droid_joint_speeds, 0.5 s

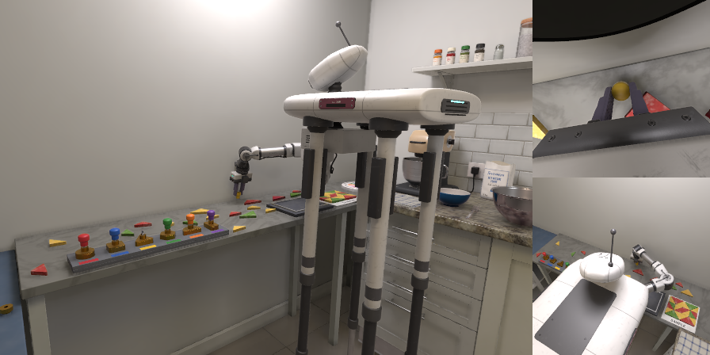R joints 52 98 -92 112 -96 77 -120, 756 37 910, 26 2 -97, 3 -100 -1, 28. Torso joints 622. Base. Camera -644 981 1320, 76 -62 -19, -63 -78 2

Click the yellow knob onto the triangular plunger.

[-0.30, 0.07, 0.15, 0.21, 0.08, 0.11, 0.20, 1.00, 0.004, 0.000, 0.000, 0.000]
